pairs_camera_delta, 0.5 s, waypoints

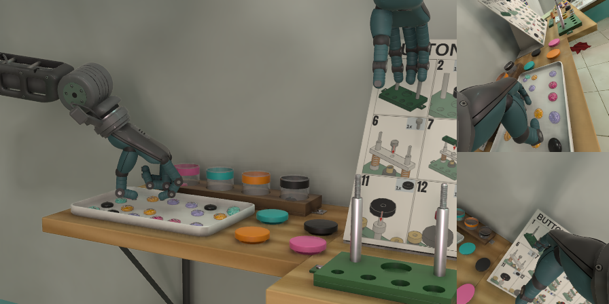R 228 -105 954, 0 98 17, 49 -15 86, 96, tips 15 -12 123, 21 106 124, 4 106 125, -13 107 122. L -138 86 1175, -1 98 18, -100 -1 -2, 20, tips 17 -22 106, 17 -72 107, 6 -43 74, -10 -41 66. Camera 312, 0 -98 -17

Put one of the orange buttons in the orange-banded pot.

R: position x=+0 y=+0 z=+0 | L: position x=+5 y=+24 z=+2 rotation rx=-0.5 ry=+0.6 rz=-0.4 grip=-7 thumb thumb_x=+0 thumb_y=-5 thumb_z=+0 index index_x=+0 index_y=+5 index_z=+0 middle middle_x=+0 middle_y=+0 middle_z=+0 ring ring_x=+0 ring_y=+0 ring_z=+0
